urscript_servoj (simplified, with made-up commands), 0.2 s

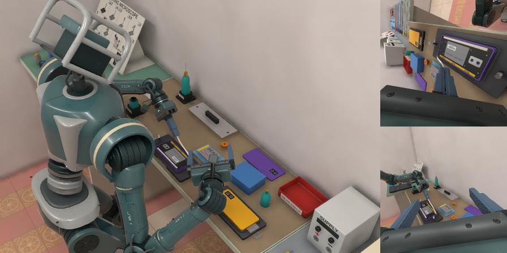R joints -11 20 56 135 -65 89 -51, 300 -290 275, 58 81 -7, 81 -56 20, 110. L joints 34 40 -48 116 -98 64 -128, 380 29 88, 0 -76 -64, -1 64 -76, 0. Torso joints 329. Base. Camera -321 -1067 1203, 44 63 -64, 82 -57 0
right: servoj([-0.1944, 0.3409, 0.9699, 2.3516, -1.1290, 1.5581, -0.8973])
right: rq_move(0)
left: servoj([0.5912, 0.7046, -0.8362, 2.0221, -1.7024, 1.1131, -2.2295])
left: rq_move(255)
set_torso([0.329])
set_base([0.000, 0.000, 0.0000])

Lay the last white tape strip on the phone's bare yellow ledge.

left: servoj([0.5451, 0.7329, -0.8347, 1.9939, -1.6864, 1.0813, -2.3070])
left: rq_move(254)
